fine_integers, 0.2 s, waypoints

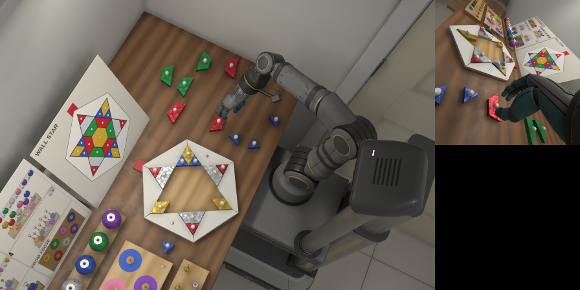R 328 -60 88, 0 1 -100, 57 82 1, 24, tips 13 21 104, 20 58 106, 6 58 105. Base. Camera 221 591 1461, 6 -37 -93, -90 -43 11
32803,-6044,8762,9421,29968,108,2450,1296,2088,10435,1964,5792,10565,560,5803,10547,0,0,0

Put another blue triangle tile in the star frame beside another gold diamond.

32715,-6649,8743,9446,29998,2,2480,1293,2096,10435,1961,5788,10566,558,5819,10552,2,-3,-1
